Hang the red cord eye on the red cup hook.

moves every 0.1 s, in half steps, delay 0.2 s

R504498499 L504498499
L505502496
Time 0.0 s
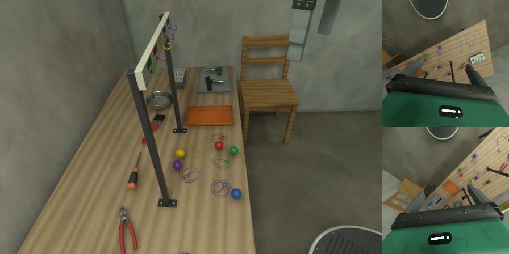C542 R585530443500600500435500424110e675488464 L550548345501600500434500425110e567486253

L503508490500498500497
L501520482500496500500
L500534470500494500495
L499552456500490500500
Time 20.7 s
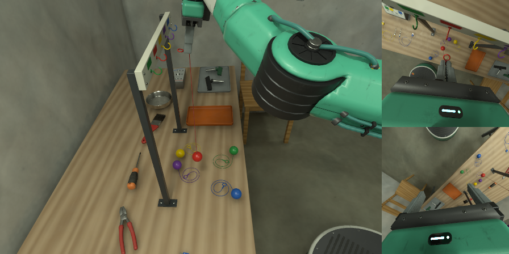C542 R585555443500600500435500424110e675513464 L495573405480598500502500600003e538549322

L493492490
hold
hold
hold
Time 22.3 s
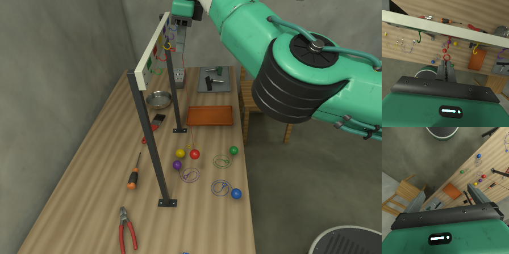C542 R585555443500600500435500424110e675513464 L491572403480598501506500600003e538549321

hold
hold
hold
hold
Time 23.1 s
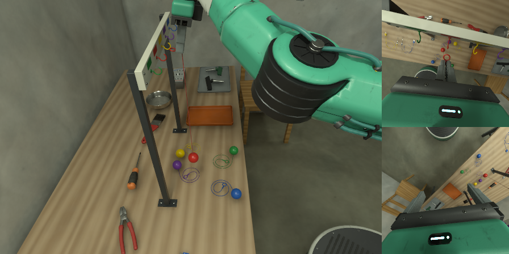C542 R585555443500600500435500424110e675513464 L491572403480598501506500600003e538549321

hold
hold
hold
hold
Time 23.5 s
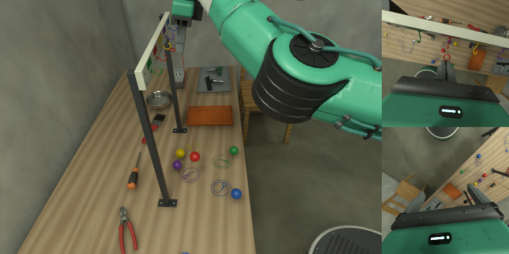C542 R585555443500600500435500424110e675513464 L491572403480598501506500600003e538549321

hold
hold
hold
hold
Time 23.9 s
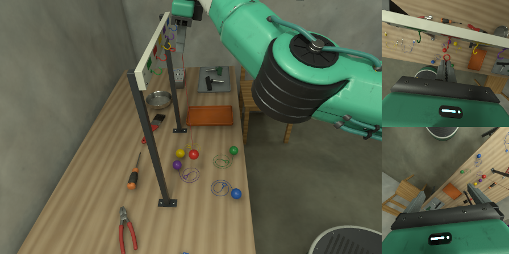C542 R585555443500600500435500424110e675513464 L491572403480598501506500600003e538549321

hold
hold
hold
hold
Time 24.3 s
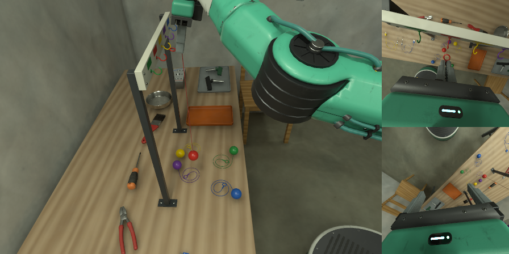C542 R585555443500600500435500424110e675513464 L491572403480598501506500600003e538549321

hold
hold
hold
hold
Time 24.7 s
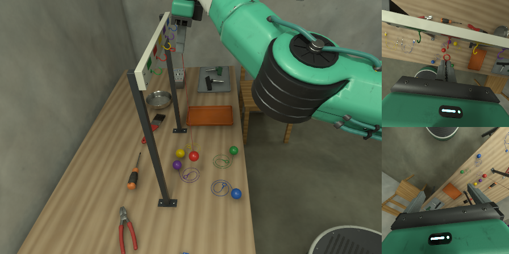C542 R585555443500600500435500424110e675513464 L491572403480598501506500600003e538549321

hold
hold
hold
hold
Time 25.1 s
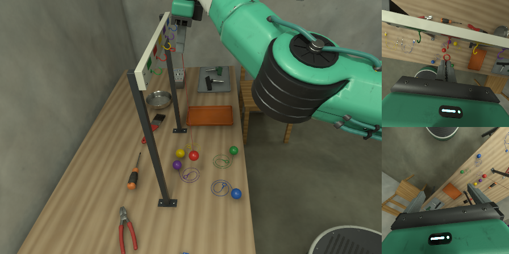C542 R585555443500600500435500424110e675513464 L491572403480598501506500600003e538549321

hold
hold
hold
hold
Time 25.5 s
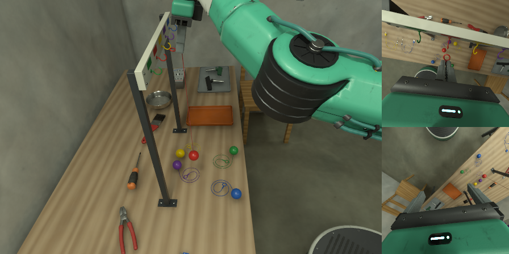C542 R585555443500600500435500424110e675513464 L491572403480598501506500600003e538549321

hold
hold
hold
hold
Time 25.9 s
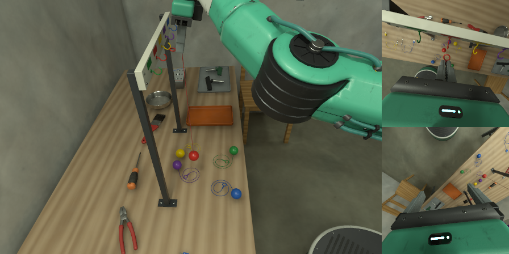C542 R585555443500600500435500424110e675513464 L491572403480598501506500600003e538549321

hold
hold
hold
hold
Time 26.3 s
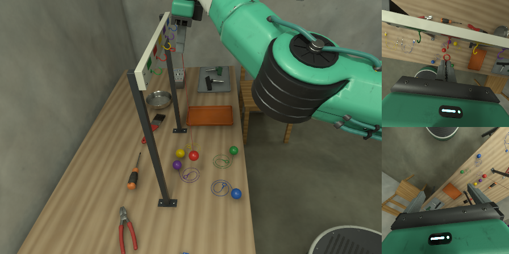C542 R585555443500600500435500424110e675513464 L491572403480598501506500600003e538549321

hold
hold
hold
hold
